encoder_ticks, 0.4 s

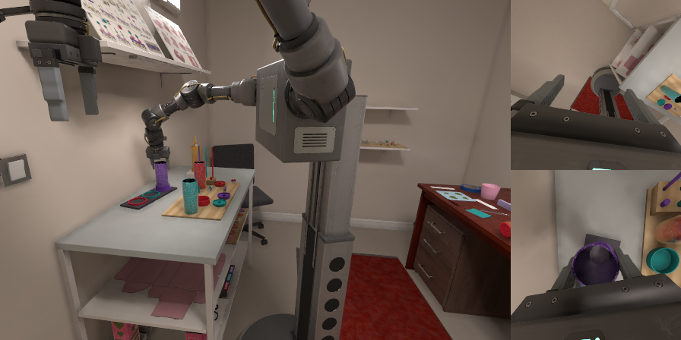R joints 92 42 -134 58 -63 4 -153, 564 -606 991, -4 -36 -93, -99 10 0, 65. L joints 139 28 -133 88 -77 42 138, 547 320 1348, 0 0 -100, 0 -100 0, 110. Torso joints 900. Base. Camera 347 811 1380, -20 -94 -28, -98 21 2
3094,2522,524,2703,1333,2092,303,65,3627,2366,540,3048,1167,2528,3623,110,900,0,0,2048

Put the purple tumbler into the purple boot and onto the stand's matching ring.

3093,2521,524,2703,1334,2092,304,77,3628,2366,540,3048,1166,2528,3622,110,900,0,0,2048
